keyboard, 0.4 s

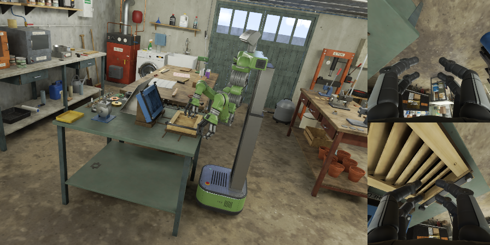R 145 715 1831, -24 95 -22, 53 -6 -85, 27, tips 18 -22 146, 18 22 147, -18 21 146, -18 -21 147. L 219 674 1420, -33 90 -27, 61 -1 -79, 40, tips 19 28 146, 18 -28 146, -18 -28 146, -18 28 146. Base. Camera 833, 6 39 92, 99 -14 0

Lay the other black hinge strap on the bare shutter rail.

R> a36 f12 w98 i1 e10 l4 x1 L> x1
